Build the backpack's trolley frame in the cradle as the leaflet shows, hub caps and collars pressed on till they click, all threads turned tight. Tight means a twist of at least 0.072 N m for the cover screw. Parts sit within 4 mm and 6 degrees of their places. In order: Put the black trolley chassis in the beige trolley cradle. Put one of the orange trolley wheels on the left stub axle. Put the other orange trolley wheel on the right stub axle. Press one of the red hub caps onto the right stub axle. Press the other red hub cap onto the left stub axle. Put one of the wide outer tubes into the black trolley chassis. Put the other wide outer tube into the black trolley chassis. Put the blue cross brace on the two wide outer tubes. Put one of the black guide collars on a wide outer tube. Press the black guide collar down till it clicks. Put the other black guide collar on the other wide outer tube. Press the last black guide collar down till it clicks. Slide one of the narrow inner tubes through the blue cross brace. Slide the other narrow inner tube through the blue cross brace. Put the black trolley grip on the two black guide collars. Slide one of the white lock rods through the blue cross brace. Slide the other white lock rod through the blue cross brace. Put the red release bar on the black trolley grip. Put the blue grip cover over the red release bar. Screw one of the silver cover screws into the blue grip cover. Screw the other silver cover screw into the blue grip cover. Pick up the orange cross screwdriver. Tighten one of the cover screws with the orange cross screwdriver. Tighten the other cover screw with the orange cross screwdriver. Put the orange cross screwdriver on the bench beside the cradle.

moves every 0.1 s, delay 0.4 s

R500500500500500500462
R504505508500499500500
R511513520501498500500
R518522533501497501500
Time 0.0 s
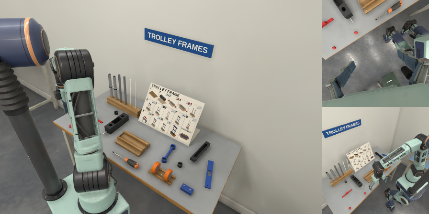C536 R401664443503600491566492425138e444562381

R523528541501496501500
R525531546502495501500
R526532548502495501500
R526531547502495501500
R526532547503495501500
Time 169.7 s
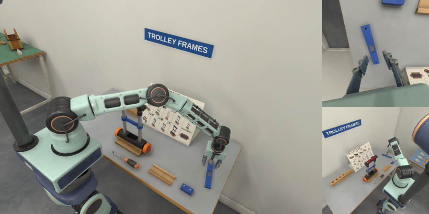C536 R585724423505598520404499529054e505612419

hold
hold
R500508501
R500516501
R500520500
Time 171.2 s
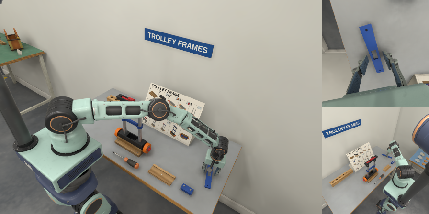C536 R586735423506598520404500529054e506623416

hold
hold
hold
hold
R498484501
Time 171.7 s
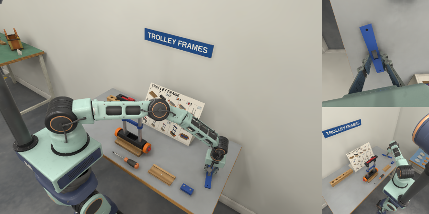C536 R586735423506598520404500529031e506623416

R494468503500499500500e496467516
R481457510499494500500
R467456517498488501500
R461455521498486501500
R458455522498485501500
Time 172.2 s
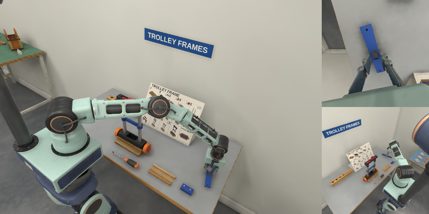C536 R585728424506598520404500529031e505616419

R457455522498484501500
R458456521498484502500
R458456521499484502500
R458456521499485502500
R457455522499485502500
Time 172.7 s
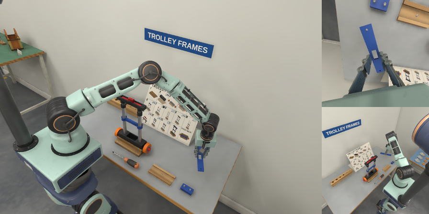C536 R564704433503598518400502504031e492583433

R457455523499484502500
R458457523499484501500
R459457523500485501500
R458457524500485502500e459471497
R457457525500484502500
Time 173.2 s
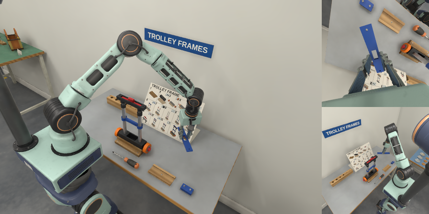C536 R540679444497599517403501476031e471559436

R458459526500484502500
R458460526500485501500
R456461528500485501500
R455464528500485502500
R452468527501484502500
